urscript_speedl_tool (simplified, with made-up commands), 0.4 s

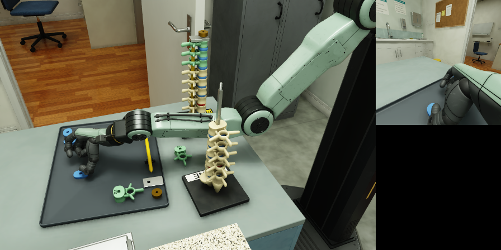R -344 653 663, -50 81 -30, -70 -17 69, 31, tips 20 21 129, 22 89 130, 8 52 90, -14 49 80. Base. Camera 686, 0 60 80, 100 0 0

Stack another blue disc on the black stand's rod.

speedl(in_tool([-0.004, -0.007, -0.011, 0.36, -0.11, -0.46]), a=5)
rq_move(191)
set_thumb([0.000, 0.000, 0.000])
set_index([0.000, 0.000, 0.000])
set_middle([0.000, 0.000, 0.000])
set_ring([0.000, 0.000, 0.000])
set_base([0.000, 0.000, 0.000])
